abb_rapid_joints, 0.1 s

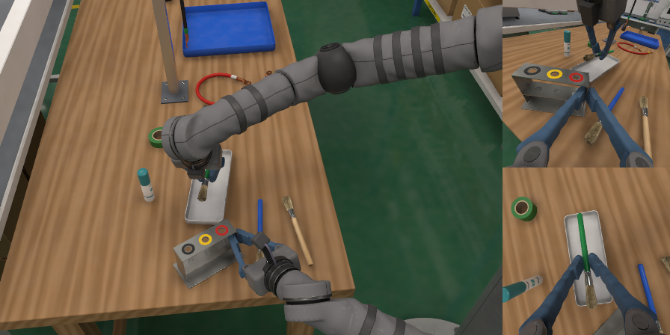R joints 64 28 -65 58 90 -130 -6, 635 -377 65, -10 -42 -90, -97 24 0, 10. L joints 24 -3 -34 76 -138 50 -62, 589 -189 57, 38 -84 -38, -91 -41 0, 1. Camera 633 394 922, -9 -67 -74, -99 16 -2
T_ROB_R: MoveAbsJ [63.6,27.8,-64.5,57.6,90.4,-129.7,-6.3], vmax, fine, tool0;
T_ROB_R: g_MoveTo 10.3;
T_ROB_L: MoveAbsJ [24.5,-3.2,-34.1,76.2,-137.7,50.4,-61.9], vmax, fine, tool0;
T_ROB_L: g_MoveTo 0.5;

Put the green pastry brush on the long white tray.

T_ROB_R: MoveAbsJ [63.2,26.6,-65.4,56.1,88.7,-129.3,-6.9], vmax, fine, tool0;
T_ROB_R: g_MoveTo 0.0;
T_ROB_L: MoveAbsJ [24.5,-3.1,-34.1,76.2,-137.7,50.5,-61.9], vmax, fine, tool0;
T_ROB_L: g_MoveTo 0.0;
